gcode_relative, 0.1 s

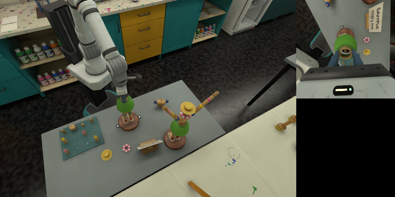R 463 -126 1014, 0 0 -100, 76 -65 0, 41. Base. Camera 843 -414 1662, -35 46 -82, 79 61 1

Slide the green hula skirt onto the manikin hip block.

G91 G1 X0.0 Y0.0 Z-6.5 A0.0 B0.0 C0.0 S31.0
